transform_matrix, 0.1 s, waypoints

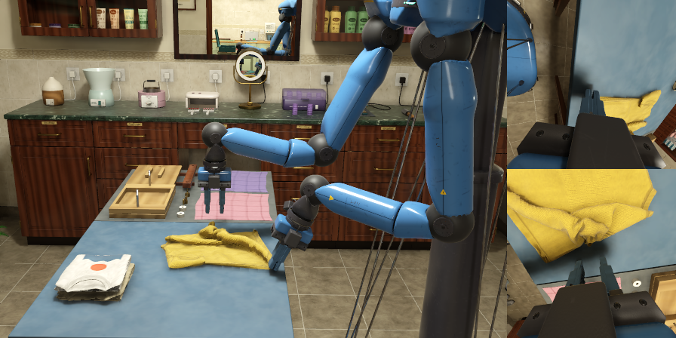R 548 -169 83, 1 0 -100, 100 0 1, 31. L 382 66 26, 42 0 -91, 91 0 42, 2. Base. Camera 473 1234 644, -3 -95 -30, -100 2 2
right matrix: -0.001 1.000 0.006 0.548 1.000 0.001 -0.003 -0.169 -0.003 0.006 -1.000 0.083; gripper: 0.031
left matrix: 0.004 0.906 0.424 0.382 1.000 -0.004 0.001 0.066 0.002 0.424 -0.906 0.026; gripper: 0.002
base: 0.000 0.000 0.000

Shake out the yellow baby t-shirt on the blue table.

right matrix: -0.031 1.000 0.003 0.548 1.000 0.031 0.000 -0.167 0.000 0.003 -1.000 0.078
left matrix: 0.001 0.902 0.433 0.383 1.000 -0.001 0.000 0.067 0.001 0.433 -0.902 0.027; gripper: 0.000
